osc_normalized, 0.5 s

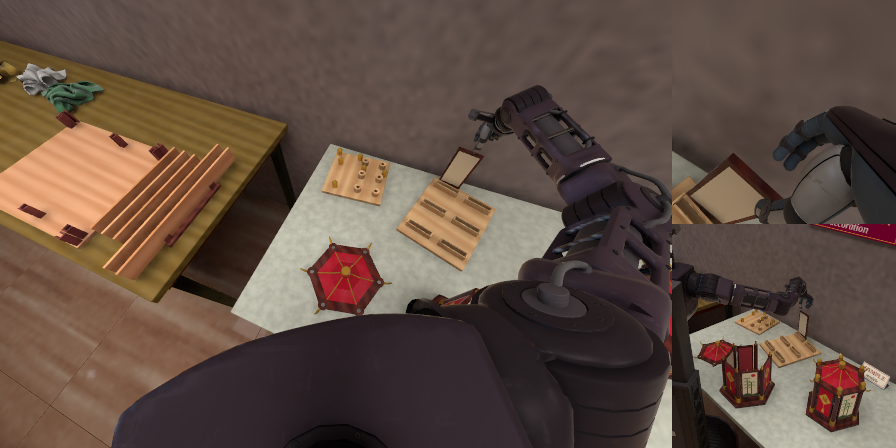R 526 -525 225, 0 1 -100, 77 -63 -1, 34, tips 13 16 104, 20 63 105, 5 63 105, -8 34 56, -18 32 50. Base. Camera 114 -17 692, 46 -10 -88, -21 -98 0

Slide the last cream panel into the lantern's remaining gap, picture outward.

[0.030, -0.023, -0.046, -0.001, -0.006, -0.090, 0.16, 0.000, 0.000, 0.000, 0.000, 0.000, 0.000, 0.000, 0.000, 0.000, 0.000, 0.000, 0.000, 0.000, 0.000, 0.000, 0.000, 0.000, 0.000]
